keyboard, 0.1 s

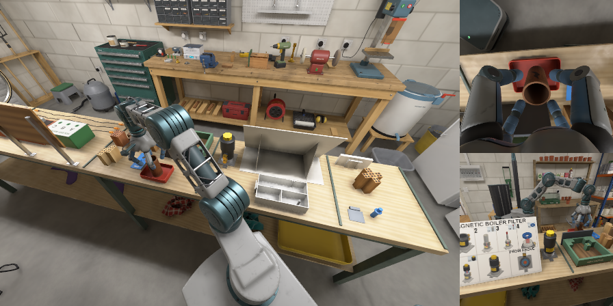R -372 604 559, 0 100 0, -45 0 89, 75, tips 0 -47 157, 46 0 157, 0 47 157, -47 0 157. Base. Camera 712, 0 71 71, 100 0 0

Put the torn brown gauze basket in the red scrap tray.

> r21 x1
